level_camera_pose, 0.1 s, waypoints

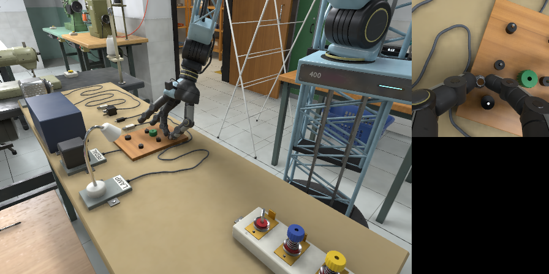R -116 393 741, -31 86 -39, -83 -5 55, 10, tips 0 -18 175, 30 112 168, 0 15 178, -30 111 168. Camera 438, 0 49 87, 100 0 0
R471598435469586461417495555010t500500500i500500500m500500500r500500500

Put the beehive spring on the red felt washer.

R471594435469587461417495555000t500506498i500495503m500490496r500489507
